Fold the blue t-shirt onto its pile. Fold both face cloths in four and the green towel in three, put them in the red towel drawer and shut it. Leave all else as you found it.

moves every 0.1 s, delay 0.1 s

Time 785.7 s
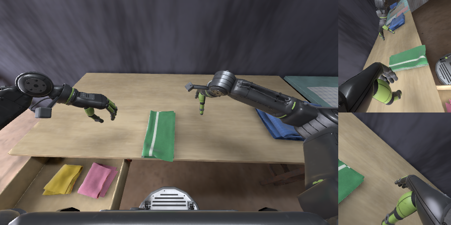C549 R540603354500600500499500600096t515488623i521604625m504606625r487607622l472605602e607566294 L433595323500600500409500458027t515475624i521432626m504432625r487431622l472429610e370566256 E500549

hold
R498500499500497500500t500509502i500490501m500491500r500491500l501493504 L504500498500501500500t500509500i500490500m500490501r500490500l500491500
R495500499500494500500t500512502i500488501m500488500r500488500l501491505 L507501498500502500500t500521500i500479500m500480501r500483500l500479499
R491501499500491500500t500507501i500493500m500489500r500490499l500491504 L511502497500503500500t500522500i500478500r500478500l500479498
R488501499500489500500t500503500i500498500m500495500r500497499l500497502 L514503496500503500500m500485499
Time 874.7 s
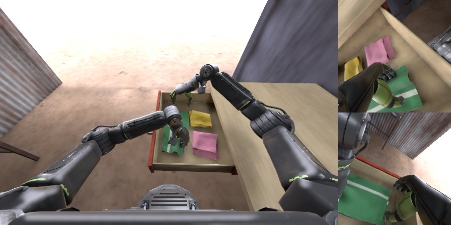C549 R518612366500600500404500528071t515504624i521590625m504590625r487590621l473592608e585579303 L508645320462593500407462502060t515491624i521416626m504416625r488416622l473413609e435599298 E500549

L504501499
L504501499
L505502499i500497500
L505502499i500496500m500497500
L505501499r500499500
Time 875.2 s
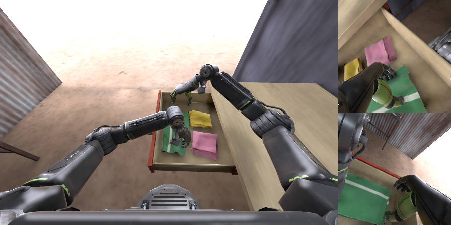C549 R518612366500600501404500528071t515504624i521590625m504590625r487590621l473592608e585579304 L511645320463593500407463502059t515491624i521417625m504417625r488416622l473413609e437599299 E500549

L505501499
L505502499i500495500
L504502499
L504502499i500494500m500496501r500498499
L505502499
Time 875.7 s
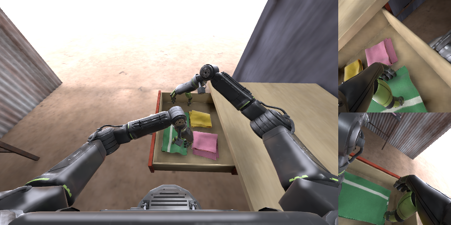C549 R518612366500600501404500528071t515504624i521590625m504590625r487590621l473592608e585579304 L513645320463593500407463502059t515491624i521417625m504416625r488416622l473413609e440599299 E500549

L506501498
L504502498r500498500
L502502499i500494499
Lr500499501
Lm500496500
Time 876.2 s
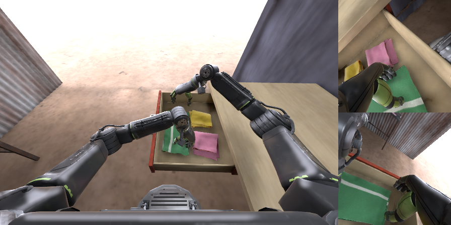C549 R518612366500600501404500528071t515504624i521590625m504590625r487590621l473592608e585579304 L515645319463593501407463502060t515491624i521416625m504416625r488415621l473413609e441599299 E500549

Li500494500
hold
R500497499 L499499499
R500495499 L498495499
R501494499 L498492499
R501494499 L499491499i500498501r500501500
